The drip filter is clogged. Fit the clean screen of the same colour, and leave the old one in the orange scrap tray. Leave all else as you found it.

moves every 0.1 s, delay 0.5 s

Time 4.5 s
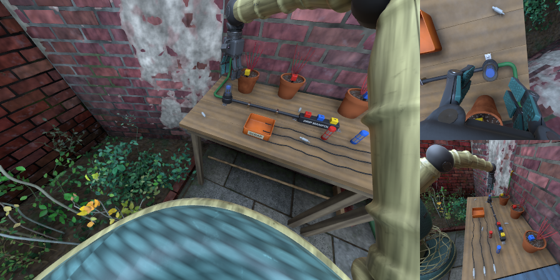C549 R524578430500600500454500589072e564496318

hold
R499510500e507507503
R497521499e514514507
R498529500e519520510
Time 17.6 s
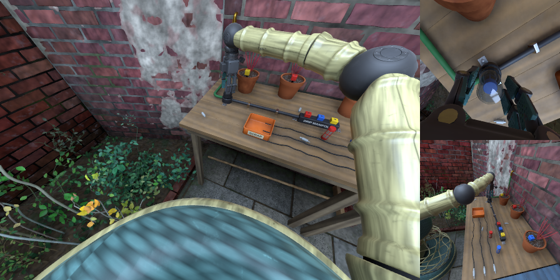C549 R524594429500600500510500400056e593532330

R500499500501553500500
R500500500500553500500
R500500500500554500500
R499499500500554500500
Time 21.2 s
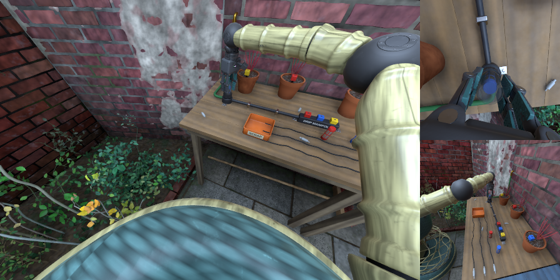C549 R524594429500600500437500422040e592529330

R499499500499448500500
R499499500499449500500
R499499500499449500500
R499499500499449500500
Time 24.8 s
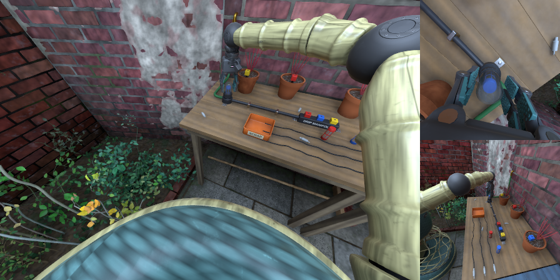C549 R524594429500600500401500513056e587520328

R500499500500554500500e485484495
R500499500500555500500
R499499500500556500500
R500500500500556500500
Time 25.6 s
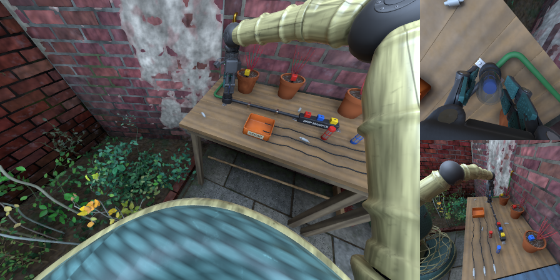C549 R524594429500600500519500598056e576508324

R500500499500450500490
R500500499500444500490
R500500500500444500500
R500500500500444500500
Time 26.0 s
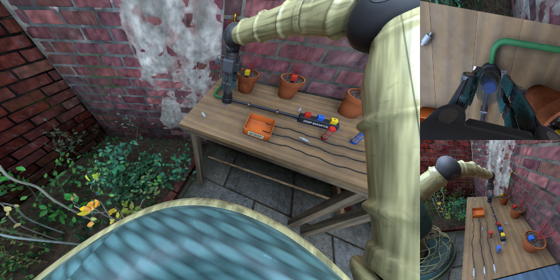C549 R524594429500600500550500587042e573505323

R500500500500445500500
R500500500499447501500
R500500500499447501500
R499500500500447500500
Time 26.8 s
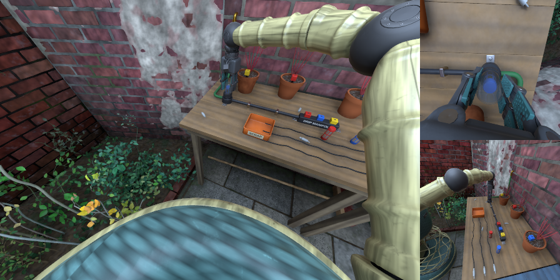C549 R524593429500600500413500549041e586518327

R499500500500447500500
R499500500500447500500
R499500500500447500500
R499500500500446500500
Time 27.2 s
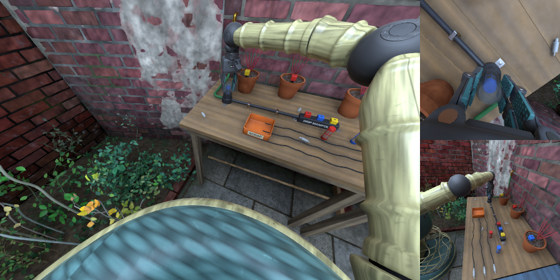C549 R524593429500600500404500471041e590524328

R499500500500446500500
R499500500500447500500
R499500500500448500500
R499500500500448500500
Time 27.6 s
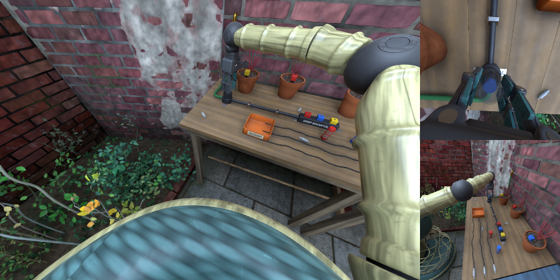C549 R524593429500600500454500411041e592530330

R499499500500448500500
R499499500500449500500
R499499499500449500500
R499497499500449500500
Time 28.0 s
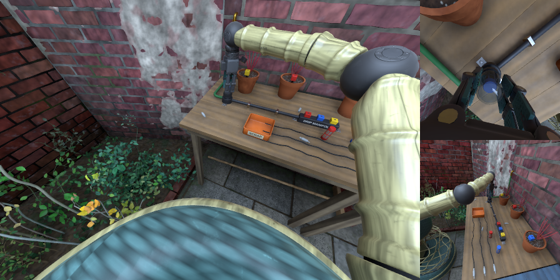C549 R524593429500600500531500405041e594535331

R499496500500452500500
R499497500500469500500
R500499500500488500500
hold
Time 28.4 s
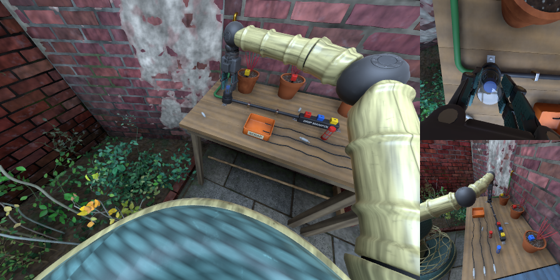C549 R524593429500600500589500454041e595538331

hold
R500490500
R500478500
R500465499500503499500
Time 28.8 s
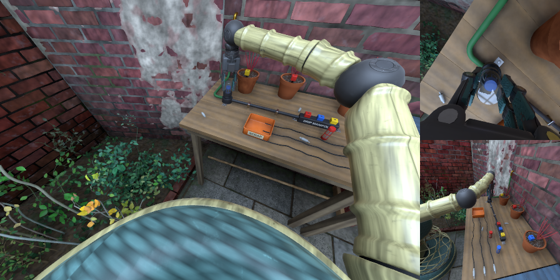C549 R524592429500600500600500499041e595540332

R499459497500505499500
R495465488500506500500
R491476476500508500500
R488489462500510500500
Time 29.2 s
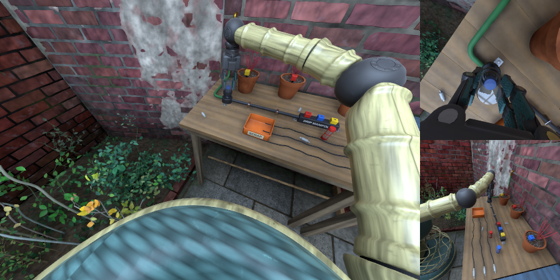C549 R524587429500600500600500499042e595538331

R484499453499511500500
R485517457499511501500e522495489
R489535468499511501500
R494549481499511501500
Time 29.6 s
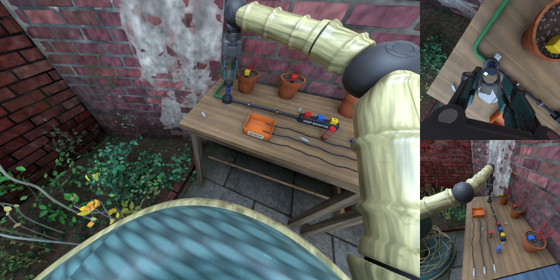C549 R522573424500600501599500490042e595529329

R497555491499511501500
R498549497499508500500
R499538499500504500500
R500523499500502500500
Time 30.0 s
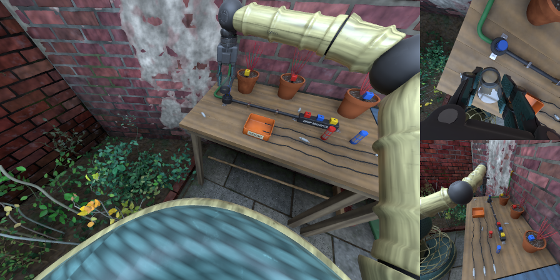C549 R516580407500600501596500473042e604527324

R501513499
R500505500
hold
hold
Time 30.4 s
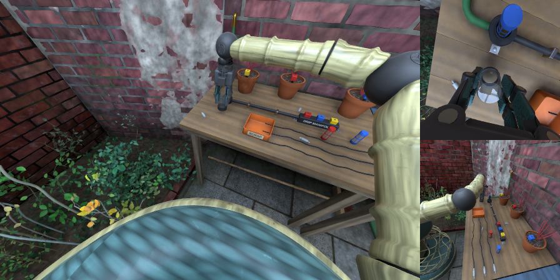C549 R515600405500600500593500462042e607536326

R500501501500500500500
hold
hold
hold
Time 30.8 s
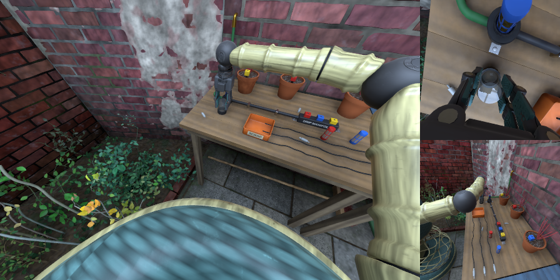C549 R515603405500600500592500461042e607537326

R500500500
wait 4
R500500500500500500518
hold
hold
hold
R499495500
R499488500
R500477500500501500488
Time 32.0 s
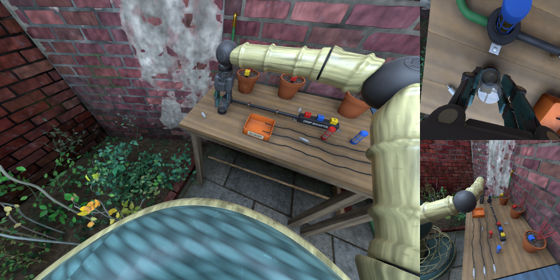C549 R515603405500600500592500461048e607537326

R500464501500505500500
R503461509500508500500
R507467520500509500500
R511480534500510500500
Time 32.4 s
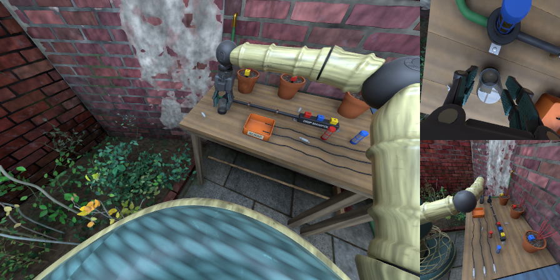C549 R515601405500600500592500461060e607536326

R515492546500511500500
R516503546500511499500
R513512537501509499500
R508520523501507499500
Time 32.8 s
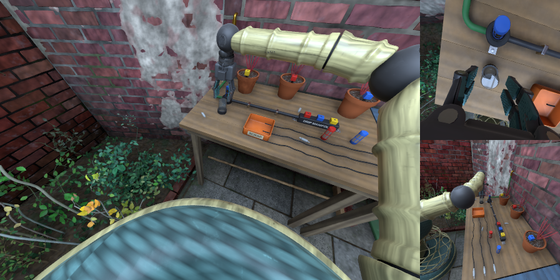C549 R516587407500600500589501454060e604529325

R503527510501506500500
R500526503
R500519500
R500511499
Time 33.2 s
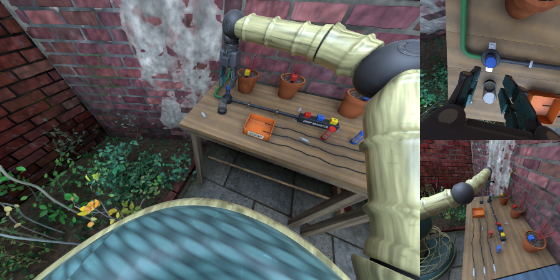C549 R522584425500600499580500441048e595532329

hold
R500500500
R500499500500501499472
hold
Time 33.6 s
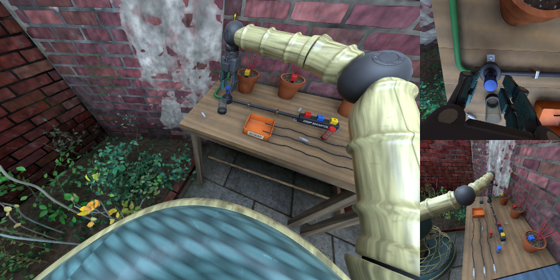C549 R524594429499600500576500435048e594537331

R499500500500500500500
R500500500
hold
hold
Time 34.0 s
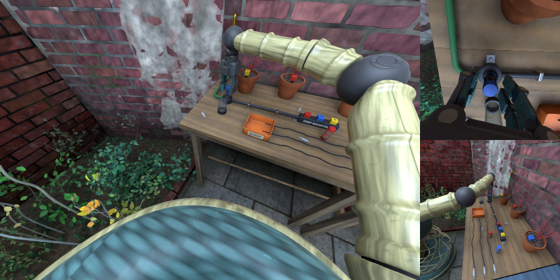C549 R524596429500600500576500435048e595537331

hold
R500491500
R500482499
R502471494500501500500
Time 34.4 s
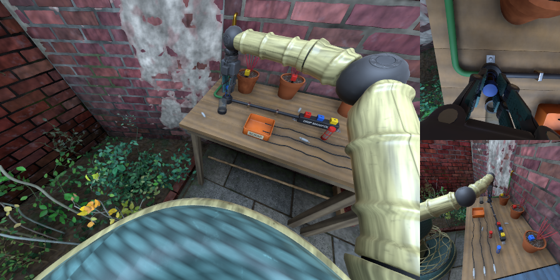C549 R524596429500600500576500435023e595537331

R506466486500502500500
R515469471500503500500
R523477456500504500500
R529486446500504501500
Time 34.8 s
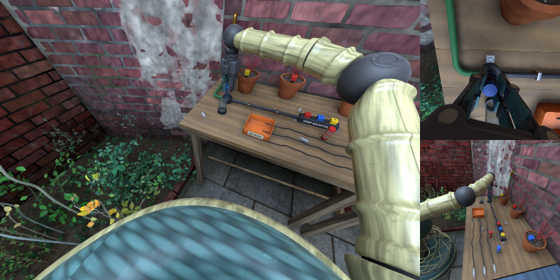C549 R524593429500600500576500435023e594536331

R530493443499504501500
R530498442498504500500
R529500442498504500500
R529503442498504500500
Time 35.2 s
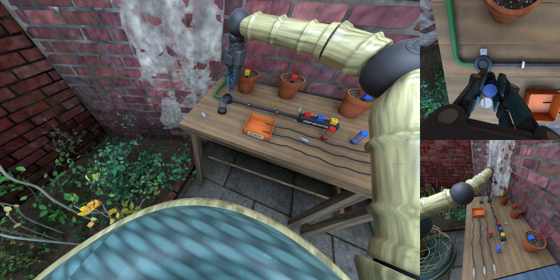C549 R530580418500600501573500432023e606527323

R529506444498504500500
R526514449499504500500
R521519457499504500500
R513521474
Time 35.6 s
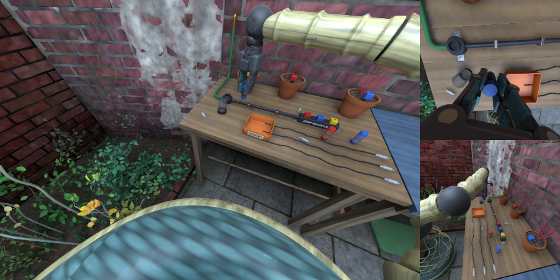C549 R542579393500600501569501428023e628522307

R506520489
R501513497499501500500
hold
hold
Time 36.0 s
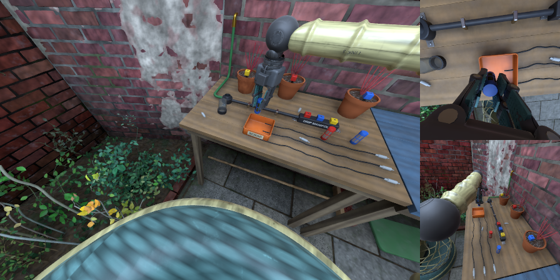C549 R553584371500600501565501424023e644523291

hold
R500501501
hold
R499502500
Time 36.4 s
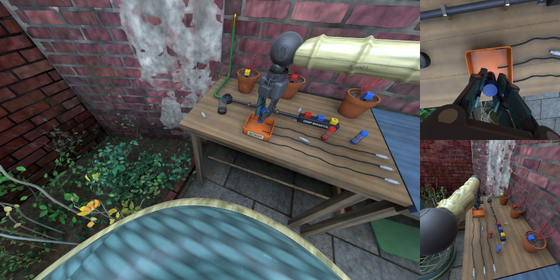C549 R555589368500600500563500423023e647525290

R499510500
R500519500
R500525500
R500526500
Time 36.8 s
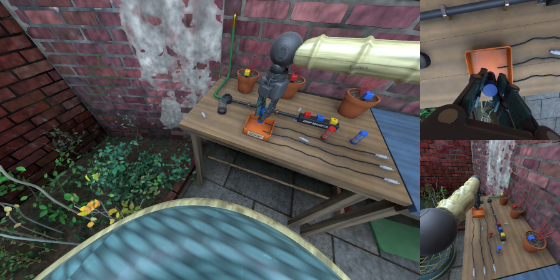C549 R555589368500600500563500423023e647525290

R499520499
R499512499
R500506500
hold
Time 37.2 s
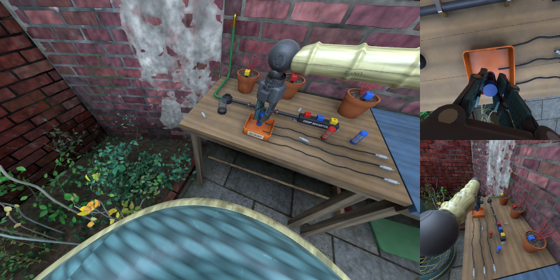C549 R555596369500600500563500423023e647528291

hold
R500500500
hold
hold
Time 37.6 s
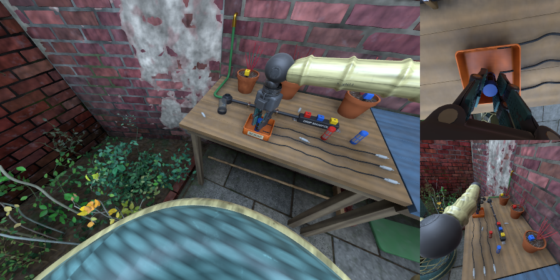C549 R555602368500600500563500423023e648531292

hold
R500500500500500500521
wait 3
R499496500
R500487500
R501477500500500500514
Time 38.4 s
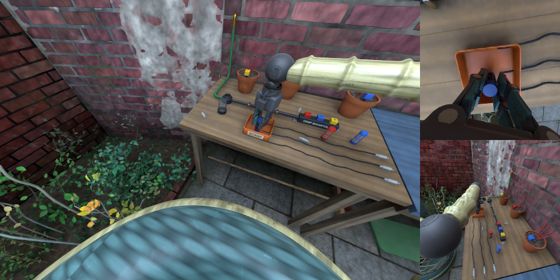C549 R555602368500600500563500423039e648531292

R502469500
R509467498500501500500
R524473495500502500500
R540482492499503500500
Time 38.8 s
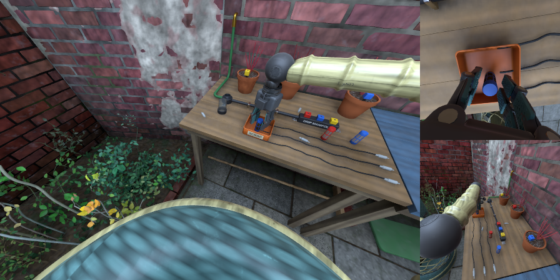C549 R555600368500600500563500423044e647529291

R552491491500503500500
R558497489500503500500e529512462
R560499488
R560500489499502499500
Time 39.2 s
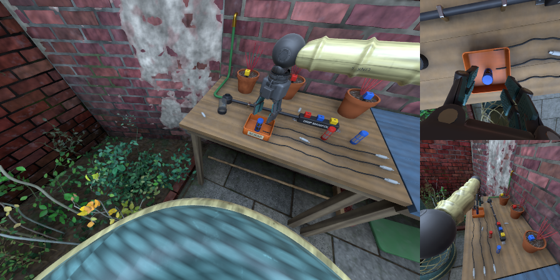C549 R560587367500600500562500422058e650524285

R559500489499503499500
R558500489500503499500
R559500488500503499500
R560500488500503500500e516514465
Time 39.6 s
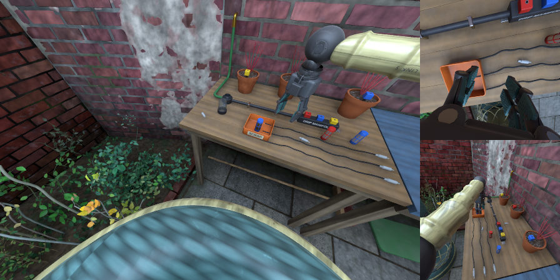C549 R584585363499600501559501419058e661528269

R559500489500503500500e515515466
R559500489500503499500e512512469
R559500489500503499500e509509473
R557501490e508510475
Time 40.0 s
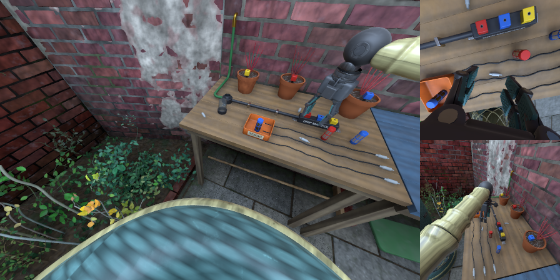C549 R610585358500600500556500417058e670532253

R552506491500502499500e507512479
R542511492500502499500e505510484
R525513495500502499500
R511511498
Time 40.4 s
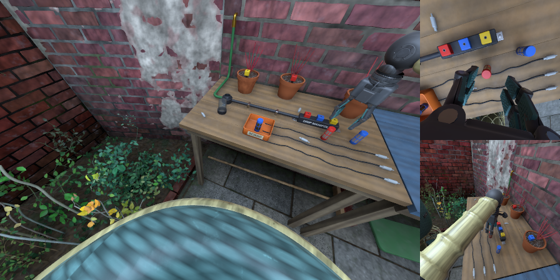C549 R636585353499600500552501415058e675538239

R503506500
hold
hold
hold
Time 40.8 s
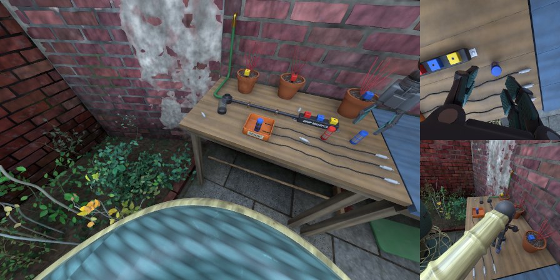C549 R655589350499600500550501413058e677542231

hold
hold
hold
R498499501
hold
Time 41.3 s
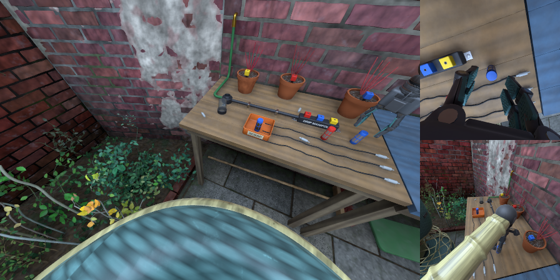C549 R656591349500600500549500413058e678543231

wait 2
R503508501
R506518503
R505524502
R502525501
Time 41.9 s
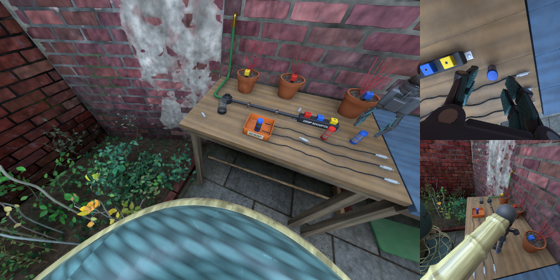C549 R655591350500600500549500413058e678543231

R499520500
R499513500
hold
R500501499
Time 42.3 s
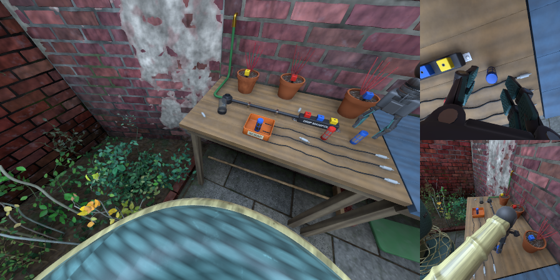C549 R657596350500600500549500413058e678545231

R499500500500500500461
hold
hold
hold
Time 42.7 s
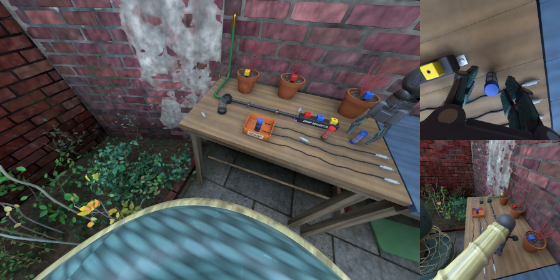C549 R657603350500600500549500413058e679547231

hold
hold
hold
hold
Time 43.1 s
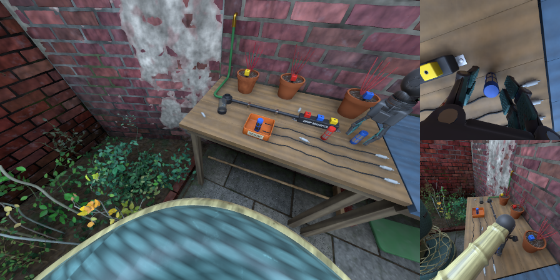C549 R657604350500600500549500413035e679547231

R500489500
R499477500
R494462503500498500500
R486454508500497500500e495485512
R473456516499497500500
R461466523499497499500
